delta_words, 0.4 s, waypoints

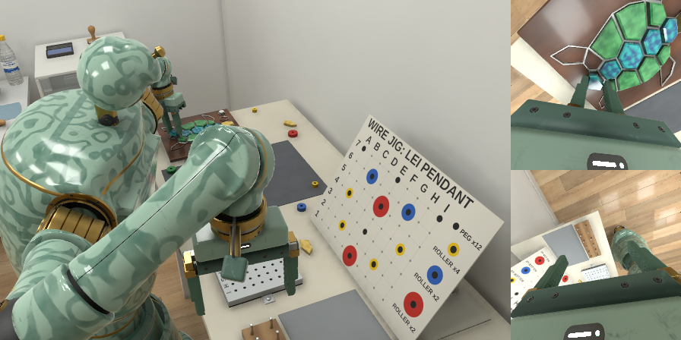R -40 498 445, 0 100 1, -97 1 -23, 110. L -302 771 1386, 12 99 -5, 88 -13 -45, 28. Base. Camera 812, -3 56 83, 100 5 0

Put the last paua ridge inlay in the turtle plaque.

R right 0 tipaway 0 L down 9 tipaway 0 close 8 B500500500
